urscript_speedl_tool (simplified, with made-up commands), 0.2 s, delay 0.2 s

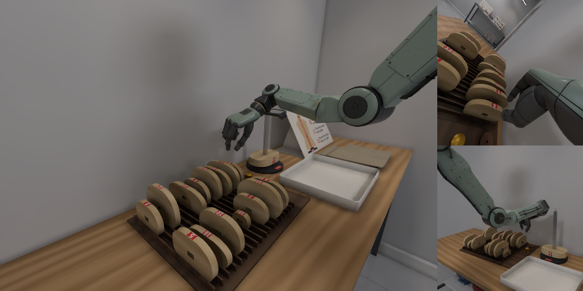R 52 255 753, -32 95 1, -82 -27 -51, 11, tips 19 35 148, 21 78 151, 8 52 90, -13 48 80. Camera 416, -1 31 95, 100 2 0

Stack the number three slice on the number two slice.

speedl(in_tool([0.016, 0.083, 0.002, 0.45, 0.22, -0.39]), a=5)
rq_move(232)
set_thumb([0.000, 0.000, 0.000])
set_index([0.000, 0.000, 0.000])
set_middle([0.000, 0.000, 0.000])
set_ring([0.000, 0.000, 0.000])
